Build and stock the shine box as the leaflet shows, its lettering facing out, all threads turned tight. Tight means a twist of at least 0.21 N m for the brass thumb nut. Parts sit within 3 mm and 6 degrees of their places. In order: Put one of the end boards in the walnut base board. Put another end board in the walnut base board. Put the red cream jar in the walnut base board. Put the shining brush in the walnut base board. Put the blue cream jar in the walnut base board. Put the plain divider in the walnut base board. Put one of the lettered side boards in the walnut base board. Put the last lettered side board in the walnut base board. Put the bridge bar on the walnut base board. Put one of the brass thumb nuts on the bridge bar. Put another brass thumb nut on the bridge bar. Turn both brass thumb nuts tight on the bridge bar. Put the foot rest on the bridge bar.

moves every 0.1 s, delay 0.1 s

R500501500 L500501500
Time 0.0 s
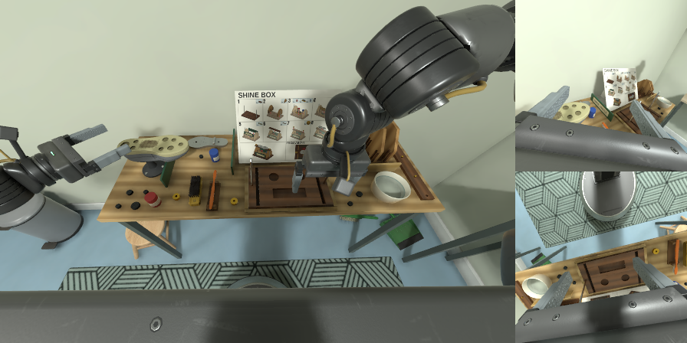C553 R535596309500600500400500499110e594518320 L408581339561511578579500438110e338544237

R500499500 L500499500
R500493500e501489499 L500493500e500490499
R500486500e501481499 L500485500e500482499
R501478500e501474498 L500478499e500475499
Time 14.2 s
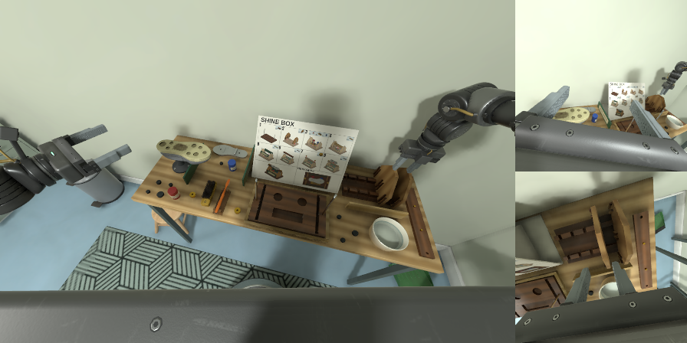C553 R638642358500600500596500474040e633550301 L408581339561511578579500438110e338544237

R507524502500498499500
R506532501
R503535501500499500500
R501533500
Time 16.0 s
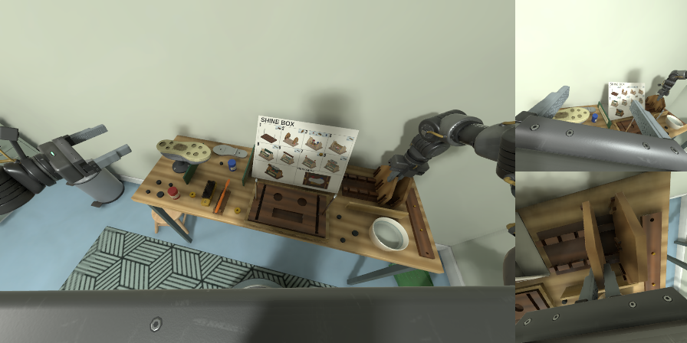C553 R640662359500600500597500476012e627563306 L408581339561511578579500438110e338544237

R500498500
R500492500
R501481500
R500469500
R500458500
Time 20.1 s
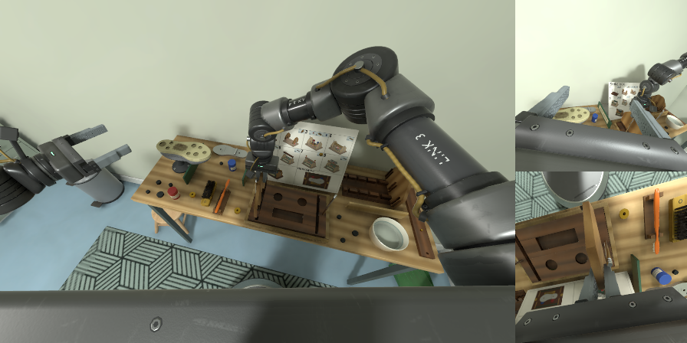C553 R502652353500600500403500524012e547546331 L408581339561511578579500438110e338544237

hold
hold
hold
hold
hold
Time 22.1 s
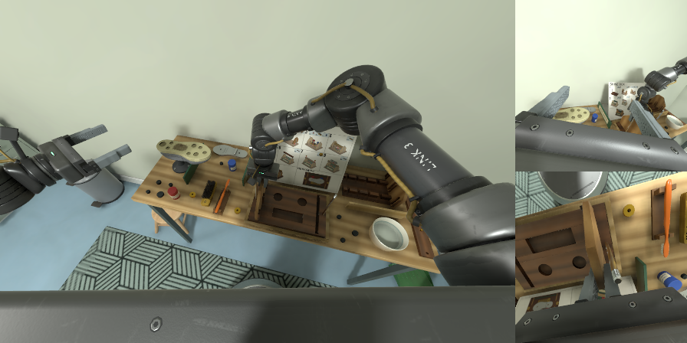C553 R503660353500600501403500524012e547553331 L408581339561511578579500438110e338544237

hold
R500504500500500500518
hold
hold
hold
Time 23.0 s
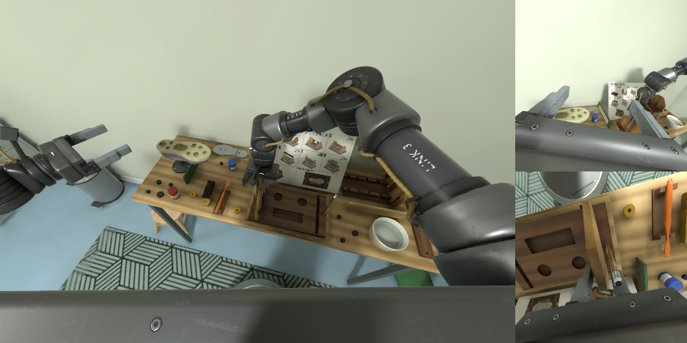C553 R503661353500600501403500524030e547554331 L408581339561511578579500438110e338544237

hold
hold
R501497500
R501491500
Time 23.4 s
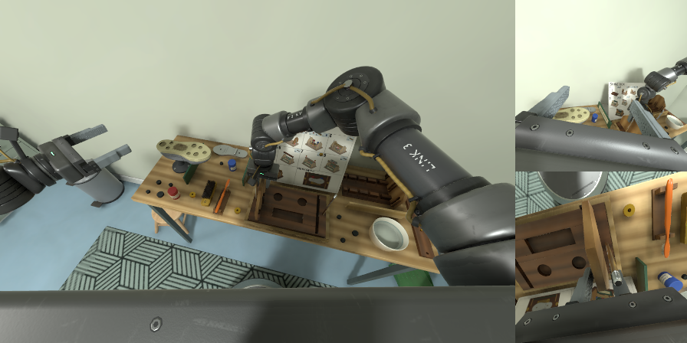C553 R503661353500600501403500524030e547554331 L408581339561511578579500438110e338544237

R500482500
R500475499
R500466500
R500462500
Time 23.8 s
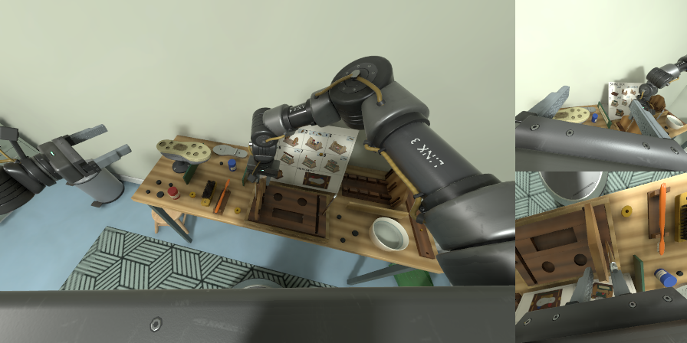C553 R504654353500600501403499524030e548548331 L408581339561511578579500438110e338544237

R500463500
R500469499
R501478500
R501487500
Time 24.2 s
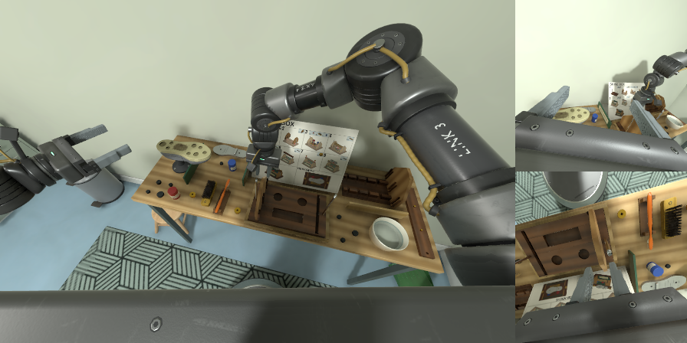C553 R503640353500600501403499524030e551537331 L408581339561511578579500438110e338544237

R500495500
R500499500
hold
hold
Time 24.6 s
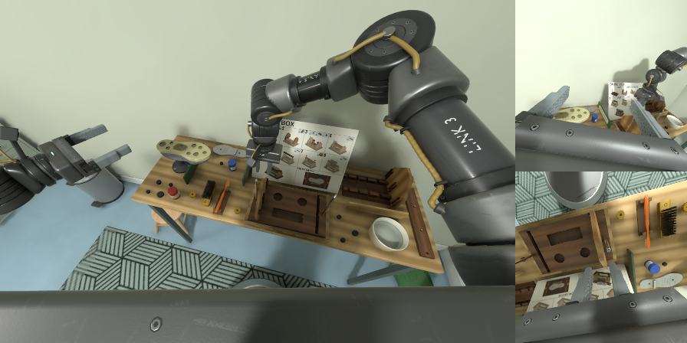C553 R503636353500600501403499524030e551534330 L408581339561511578579500438110e338544237

hold
B499500495
B496500482
R501501500 L501501500 B493500464
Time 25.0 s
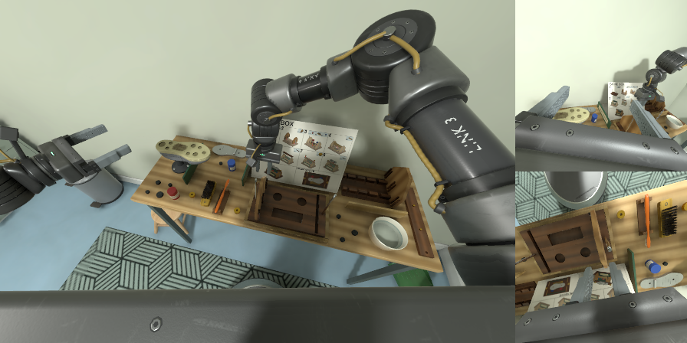C553 R504636353500600501403500524030e551534331 L408581339561511578579500438110e338544236

L503500500 B490500449
R504501500 B488501441
B488501442
B490500451
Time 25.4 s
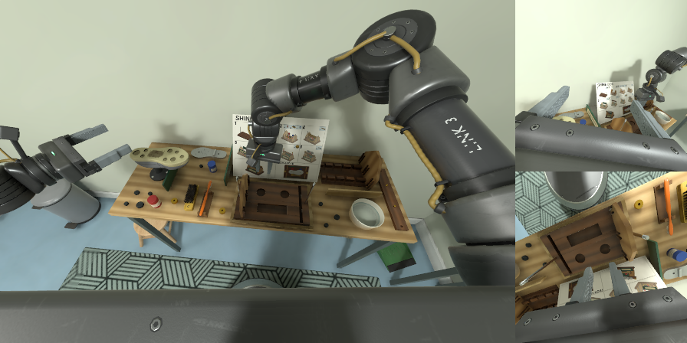C553 R504636353500600501403500524030e549534332 L408581339562511578579500438110e337544234

B493500468
R497501500 B497500486
R496501500 L496502499
hold
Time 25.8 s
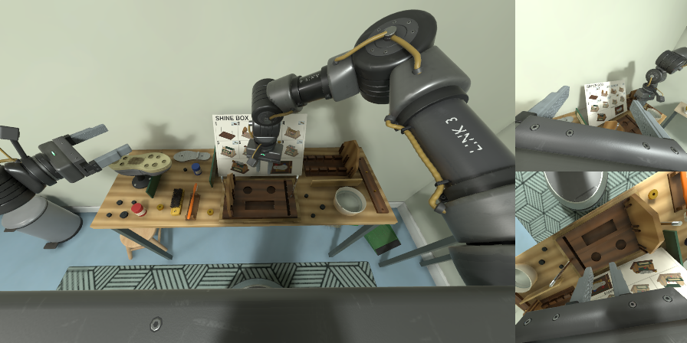C553 R504636353499600501403499524030e552534330 L408581340561511578579500438110e338544238

hold
hold
hold
hold
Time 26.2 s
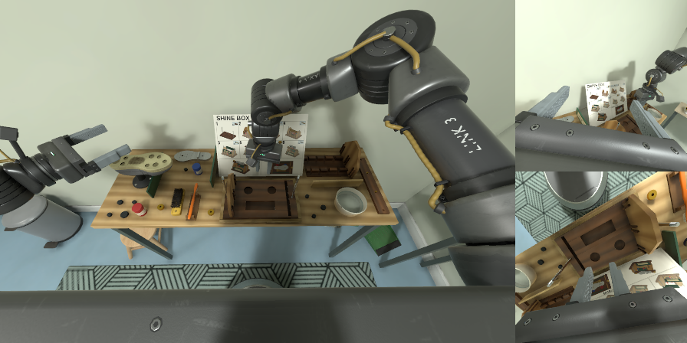C553 R503636353500600501403499524030e551534330 L408581339561511578579500438110e338543237

hold
hold
hold
L501501500
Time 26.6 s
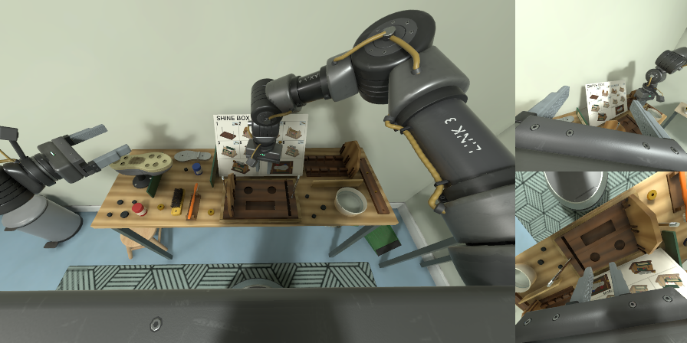C553 R504636353500600501403500524030e552534330 L408581339561511578579500438110e338543237

hold
R504501501499503500500
R509501502499507500500
R518502504497514501500
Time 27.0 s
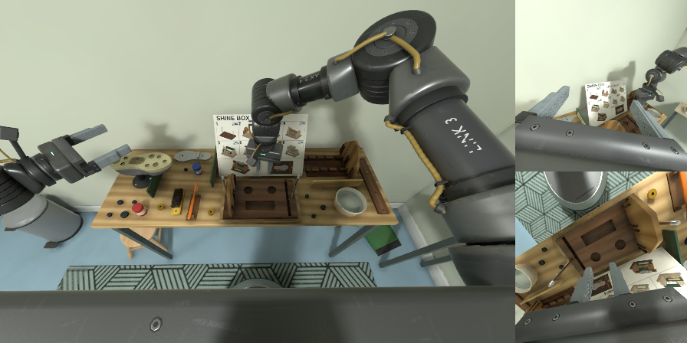C553 R504636353500600501403500525030e552534330 L408581339561511578579500438110e338544237

R527502506496520502500
R536502508495526503500
R540501509495529503500
R542502510495531504500
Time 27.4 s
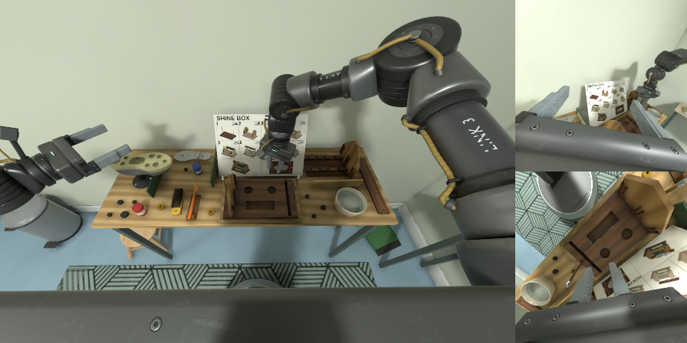C553 R514636355497600496413499549030e562536331 L408581339561511578579500438110e338544237

R542502511495532504500
R541502511495532505500
R541501511496532505500
R541502511497532506500
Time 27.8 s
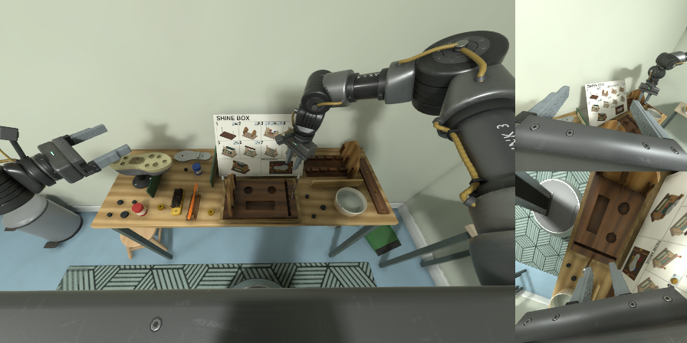C553 R532636360487599492447500585030e581540330 L408581339561511578579500438110e338544237

R540502512498532506500
R541502513499532506500
R541501513499531506500
R541502513500531507500
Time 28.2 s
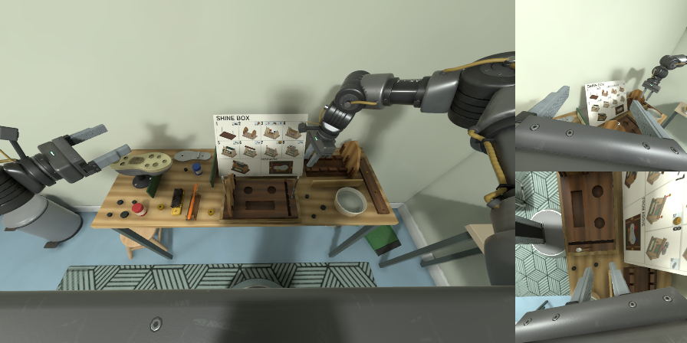C553 R546636364477597497483499599030e600544324 L408581339561511578579500438110e338544237

R541501513501532507500
R542501514501532507500
R543501514502532506500
R542501515503531506500
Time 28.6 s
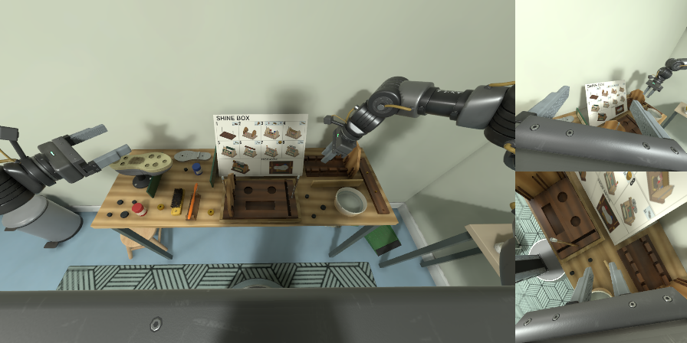C553 R565637370469594511532500595030e617549315 L408581339561511578579500438110e338544237

R543502514503532505500
R543501515504532505500
R544502515505532505500
R544501515506532504500e522505476
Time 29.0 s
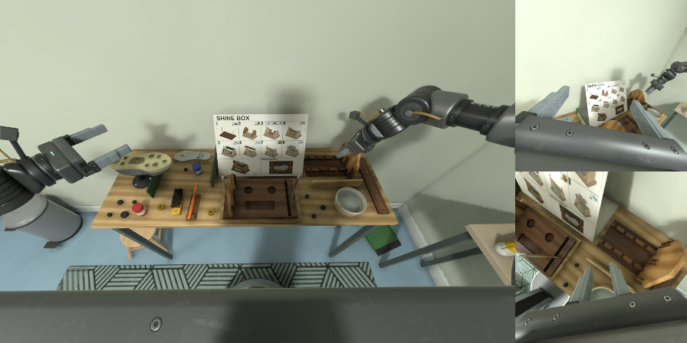C553 R583637376471591529570500572030e629553305 L408581339561511578579500438110e338544237

R545501514506532504500e518502481
R545501514506531503500e515504482
R545502514506531502500e512504485
R542506513506529501500
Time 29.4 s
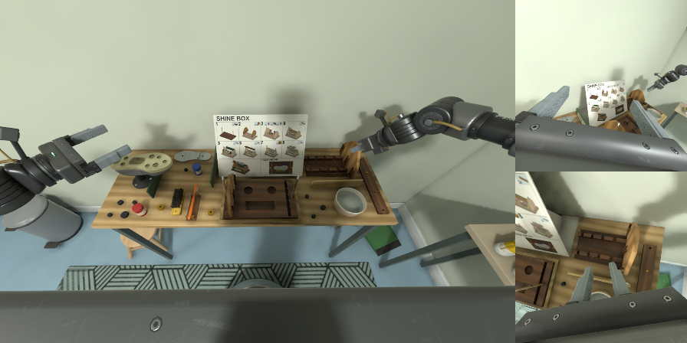C553 R601637381483587547594500535030e636556297 L408581339561511578579500438110e338544237

R537510511506525501510
R527517508504518501500
R517522504502512500500
R508521502501506500500
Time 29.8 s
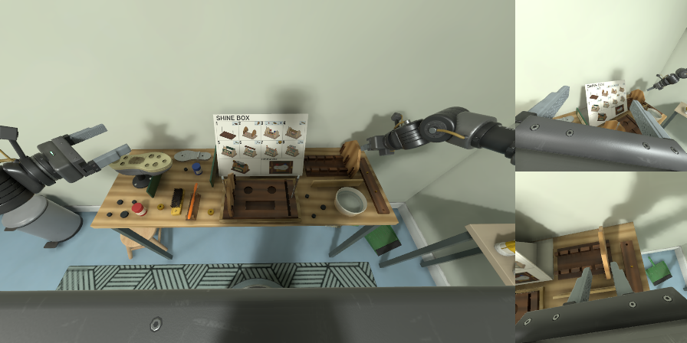C553 R614640385497583555600500506035e638559294 L408581339561511578579500438110e338543237

R503517501
R500510500
hold
hold
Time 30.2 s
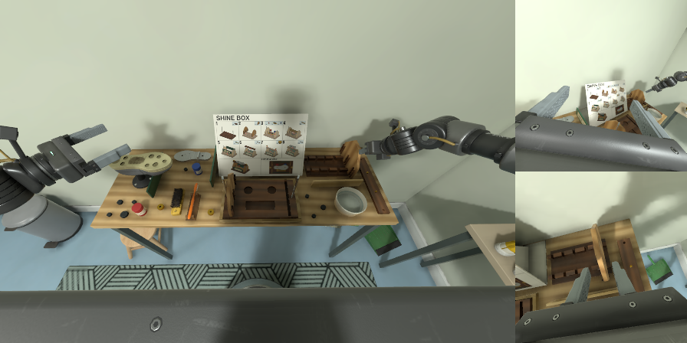C553 R616647386500583556600500500040e637563295 L408581339561511578579500438110e338543237

hold
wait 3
R500505502
R500509505
R499517511
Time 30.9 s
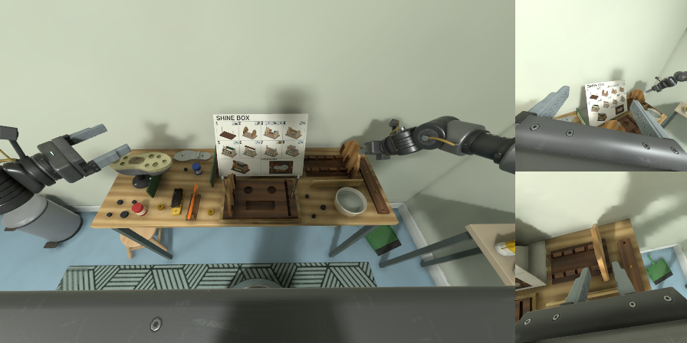C553 R616647386500583556600500501040e637563295 L408581339561511578579500438110e338543237

R498523515500500499500 L500501500
R498528518
R498528518
R499524515501500500500
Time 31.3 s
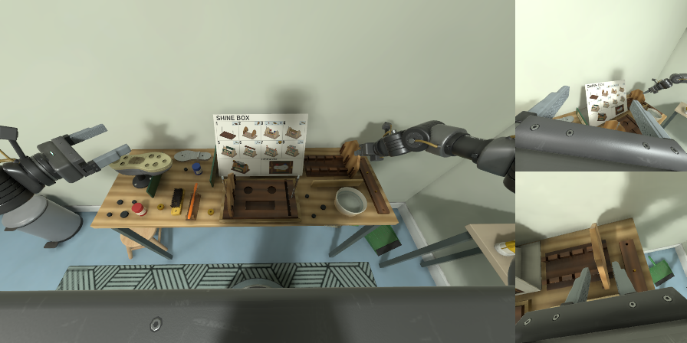C553 R615655391500583556600499501040e632568300 L408580339561511578579500438110e338543237

R499518511
R500511507
R500507504
hold
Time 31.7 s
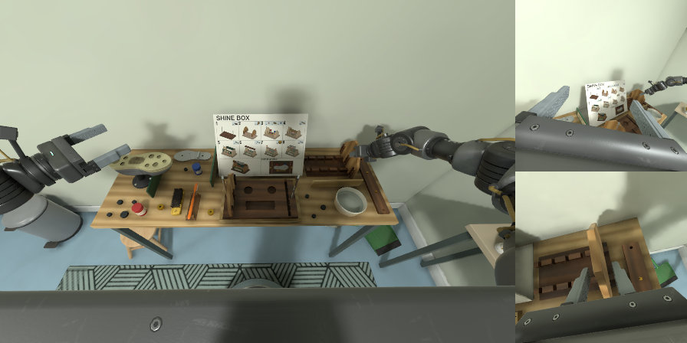C553 R615662396500583556600500501040e626573305 L408581339561511578579500438110e338543237

hold
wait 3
R500501500500500500460
hold
hold
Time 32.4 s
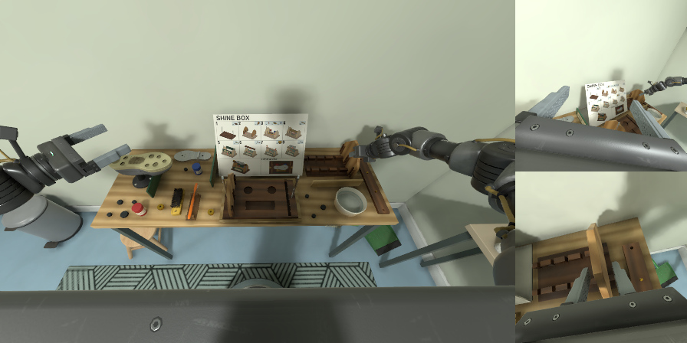C553 R615663396500583556600499501039e625574305 L408580339561511578579500438110e338543237

hold
hold
hold
R500499500
R500494500
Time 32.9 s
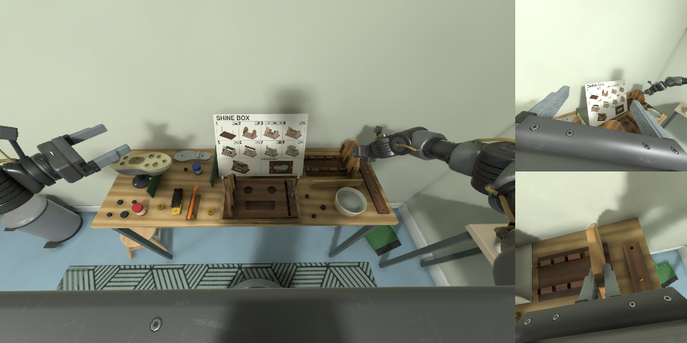C553 R615663396500583556600499501012e625574305 L408580339561511578579500438110e338543237

R500484500
R500472500
R496464498
R490461494
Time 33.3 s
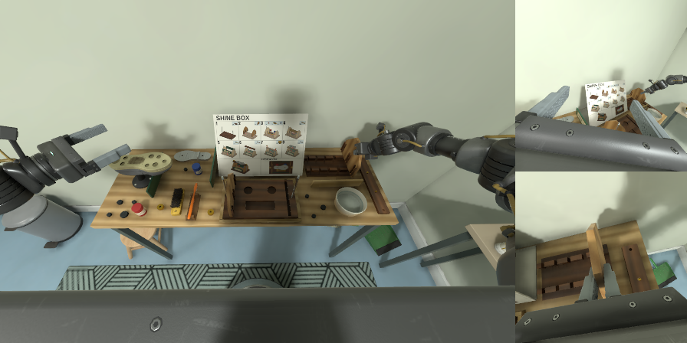C553 R615657396500583556600499501012e627570304 L408581339561511578579500438110e338543237

R479462488e512474493
R470466482e510475494
R461471477
R456474473
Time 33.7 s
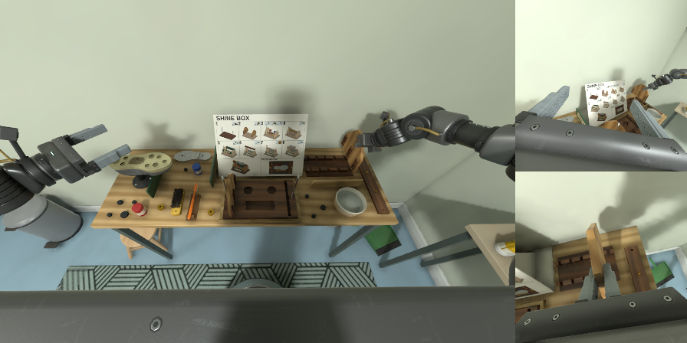C553 R608642392500583556600499501012e632561301 L408581339561511578579500438110e338543237

R453475472
R453475471
R452476471
R452475472
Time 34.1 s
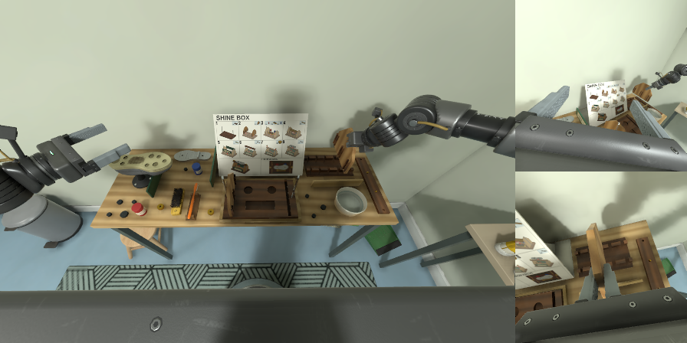C553 R590631381500583556600499500012e632556301 L408580339561511578579500438110e338543237

R452476472
R452476472e475477523
R452476471e468471526
R452475471e460458527
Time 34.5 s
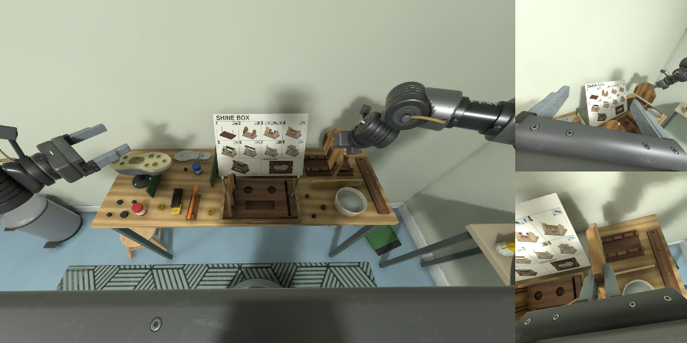C553 R574623372500583556600500501012e626549308 L408580339561511578579500438110e338543237

R453476471e451448526
R452475471e442435522
R453476471e434431515
R454477472e429432507
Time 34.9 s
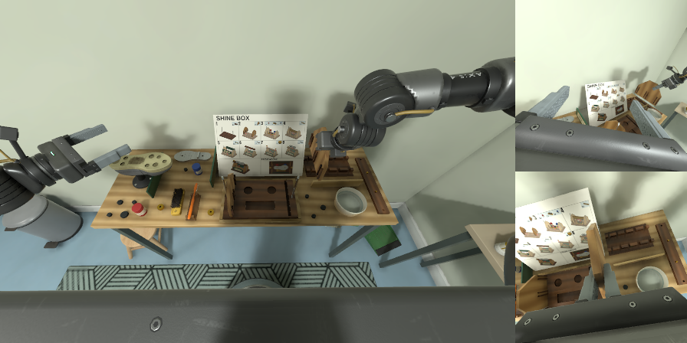C553 R552612359499582557600500501012e608531318 L408581339561511578579500438110e338544237

R459485474e436451504
R467498479e447474504
R478515486e463499508
R489531493
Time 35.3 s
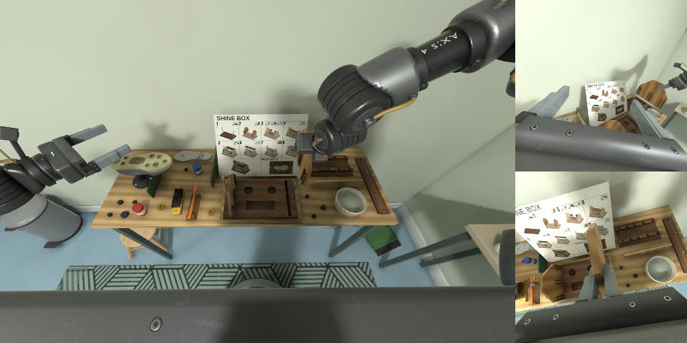C553 R536606349500583556600500501012e583513322 L408581339561511578579500438110e338544237

R496543497
R499549499
R500551499
R500550499
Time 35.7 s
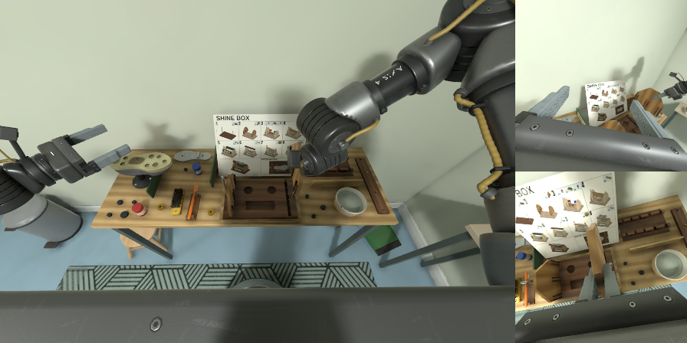C553 R532620347500583556600500501012e575525328 L408581339561511578579500438110e338543237

R500550499
R500550499
R501548499
R501544500
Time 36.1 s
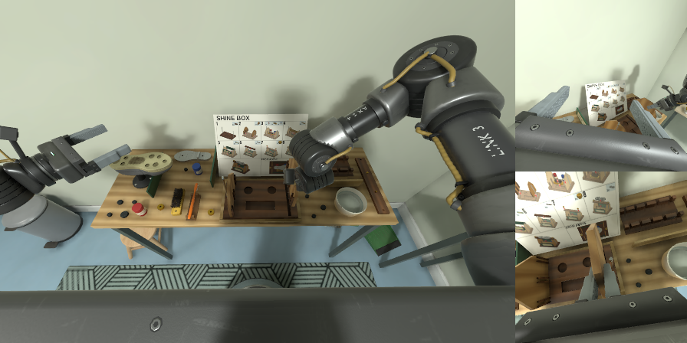C553 R533640347500583556600500501012e574545331 L408581339561511578579500438110e338543237

R500535500
R500524499e507523498
R500512499e506513498
R501505500
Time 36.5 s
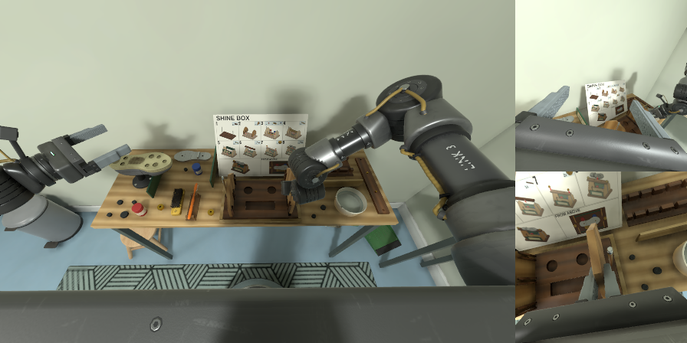C553 R532655347500583556600500501012e576559331 L408581339561511578579500438110e338543237

hold
hold
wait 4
R500501499
R499502499
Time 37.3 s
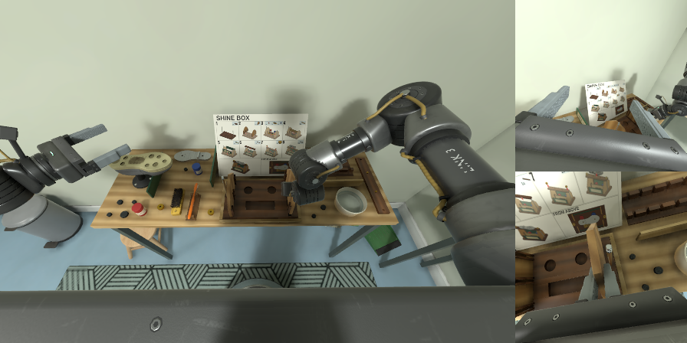C553 R533656347500583556600500501012e577560331 L408581339561511578579500438110e338543237

R499505499
R499507499
R500508499
R500509500
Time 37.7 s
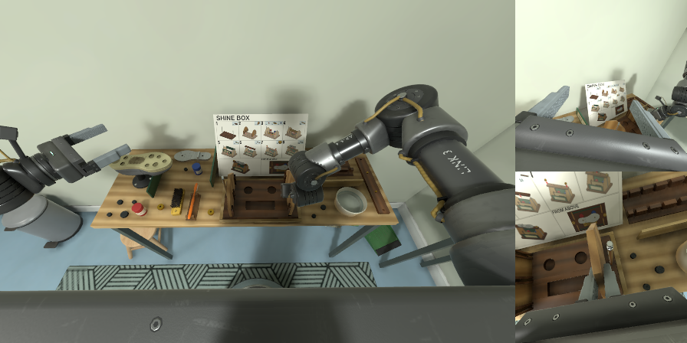C553 R532658347500583556600500501012e577562331 L408581339561511578579500438110e338543237

R500509500
R500509500e506509498
R500507500e508511497
R500505500e507509497
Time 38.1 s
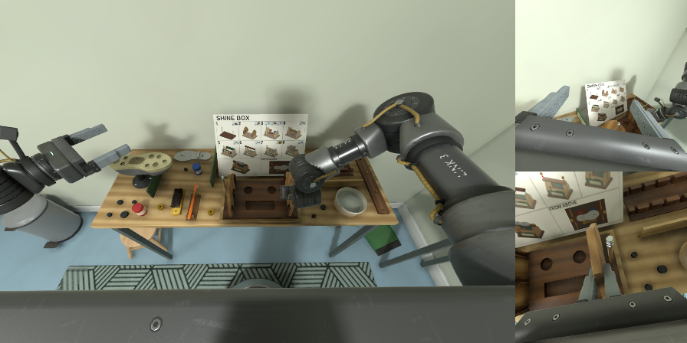C553 R532661347500583556600500501012e577565330 L408581339561511578579500438110e338544237

Re505504498
hold
hold
hold
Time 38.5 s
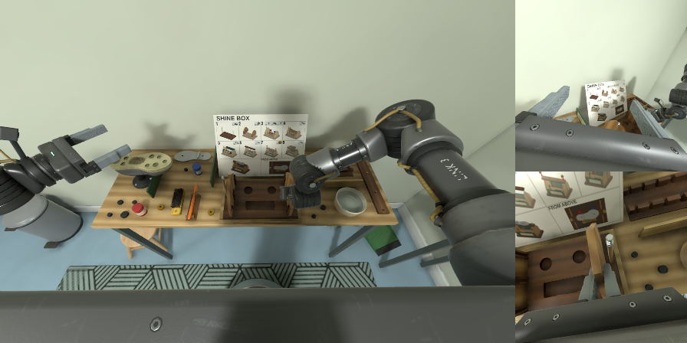C553 R532662347500583556600500501012e580569329 L408581339561511578579500438110e338544237

R500503500500500500518
hold
hold
hold
hold
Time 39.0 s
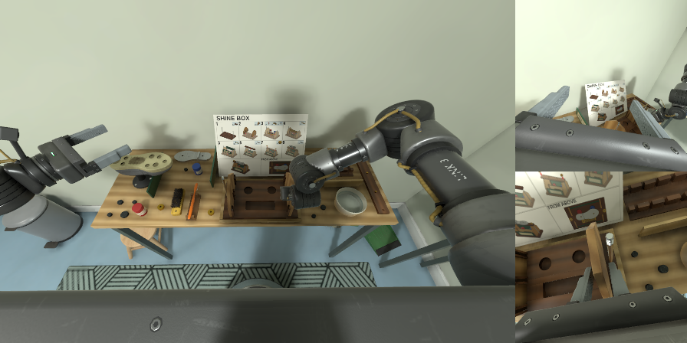C553 R532662347500583556600500501030e580569329 L408581339561511578579500438110e338544237

hold
hold
hold
R501496500 L499505500498499500460
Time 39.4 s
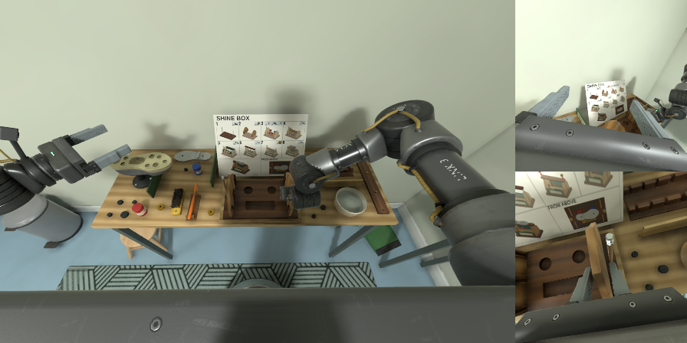C553 R532662347500583556600500501030e580569329 L408581339561511578579500438110e338544237

R501491500 L497511499496498500460
R500481500 L494519499493496501460
R500472500 L491527498489494501500
R500463500 L488535497486491501471
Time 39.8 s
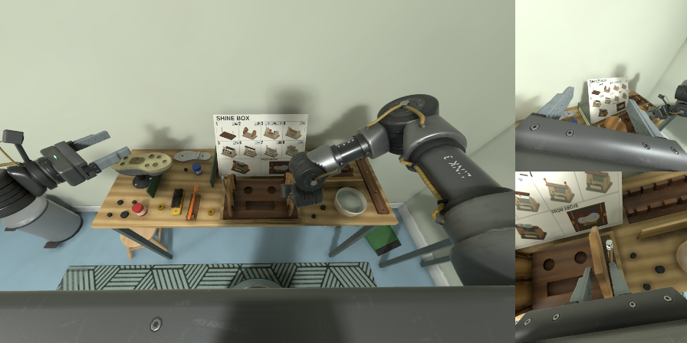C553 R532657347500583556600500501030e579566330 L406586339558517579581497441088e338543237

R501460501e491452505 L486540497484490501500
R506460502e495447502 L486542497483489502500
R513465504499499500500e512452497 L485543497483488502500
R524475505498497500500 L486542496484488502500
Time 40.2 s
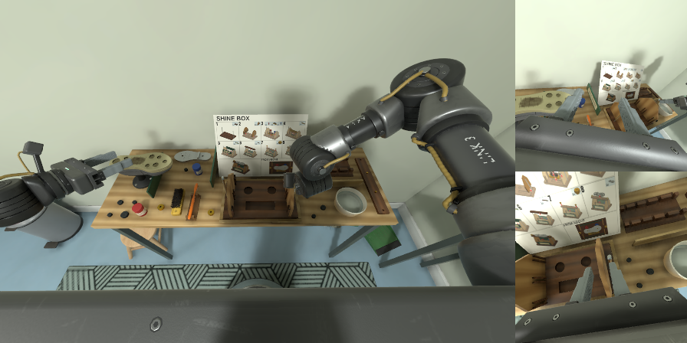C553 R534640347499583556600500501030e578550331 L401601338546535581588487455066e338544238

R536483508498496500500e561485483 L487541496485488502500
R547491510498495500500e577498474 L487541496485487502500
R552496512498494500500 L487541497485486502500
R554498512497494500500 L486541496485486502500
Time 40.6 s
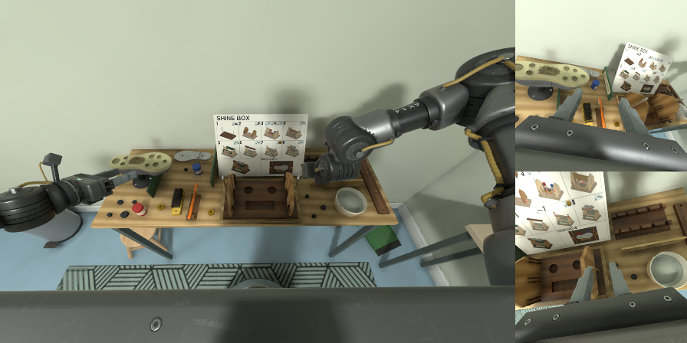C553 R546634350497584554600500506030e599543325 L396616337534551579594482472066e338549240

R552498512497494500500 L485542495486486502500
R547498511498494500500 L484541495487485502500
R541498509499494500500 L484542495487485502500
R530499507499496500500 L484541495487485503500
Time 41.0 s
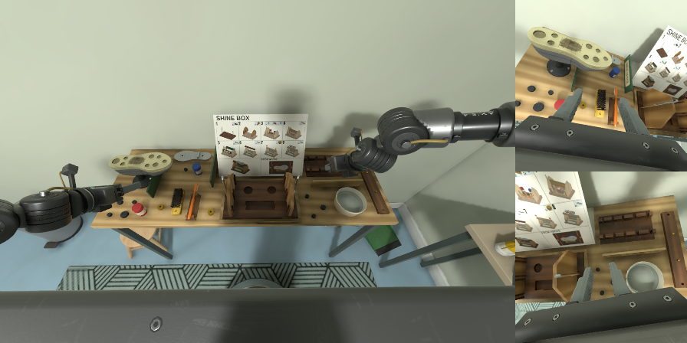C553 R568632355493586550599500515030e626546308 L389634335515568572598481498066e338557244

R519500505499498500500 L485541495488485503500
R509501503 L484541495488484503500
L484541495488483504500
L484540495489483504500
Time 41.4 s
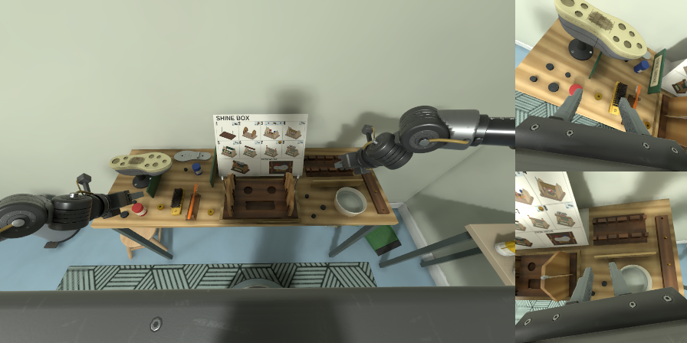C553 R575632356491587549598500518030e634547300 L383650333498580561597486522066e340568249

L485539495490484504500
L487536494491485504500
L489531495492487504500
L491523496494490504500
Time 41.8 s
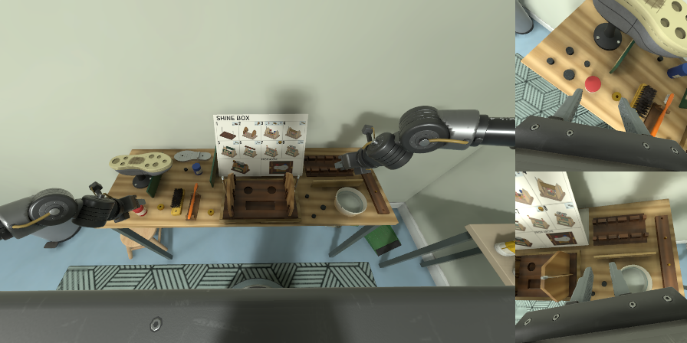C553 R575632356491587549598500517030e634547300 L377664331482586547590495543066e344580256

L494515497496494503500
L497508498499497501500
hold
R500501499
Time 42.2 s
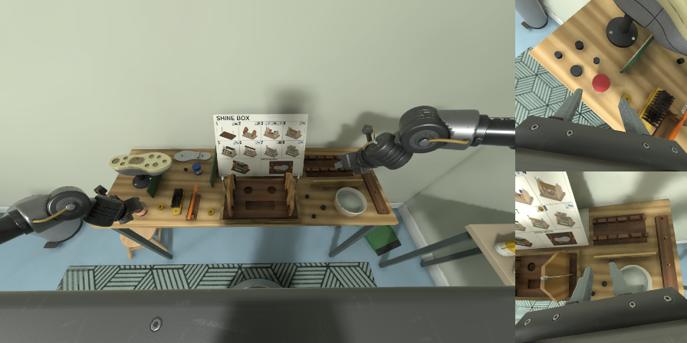C553 R575632356491587549598500517030e634547300 L375670330476587542586500550066e347586260

hold
hold
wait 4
L500502500
hold
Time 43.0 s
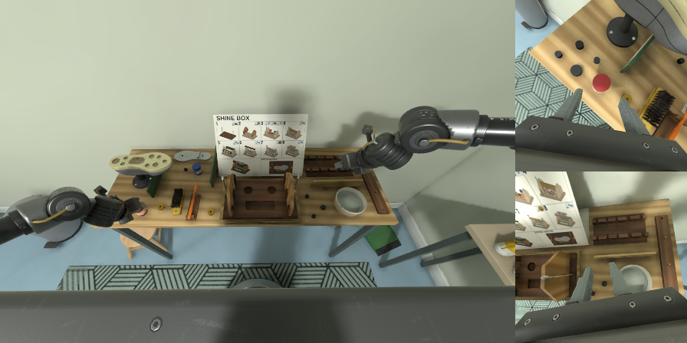C553 R575632356491587549598500517030e634547300 L375669330476587542586500550066e347586260

hold
L499502500
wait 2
L498506502
L496513505
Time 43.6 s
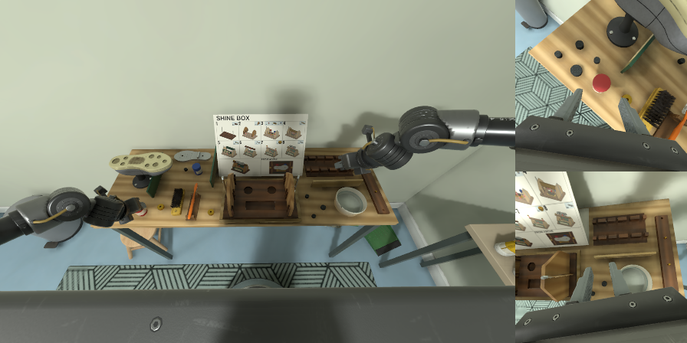C553 R575632356491587549598500517030e634547300 L375670330476587542586500550066e347586260

L494523509
L491529512
L491530513
L492526511
